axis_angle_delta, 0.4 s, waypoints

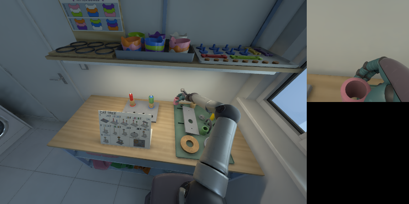R 811 11 170, 13 57 -81, 97 -22 0, 45, tips 15 17 124, 23 76 125, 6 77 125, -10 43 56, -22 42 51. Base. Camera 26 161 861, 72 8 -69, 11 -99 0

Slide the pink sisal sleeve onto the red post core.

position: 0.7 11.4 6.1; rotation: 0.01 -0.05 -1.00 7.0; gripper: 3.0; thumb: 0.1 1.6 -0.3; index: -0.1 -0.7 -0.1; middle: 0.0 -1.0 -0.3; ring: 0.0 0.0 0.0; little: 0.0 0.0 0.0
base: 0.0 0.0 0.0
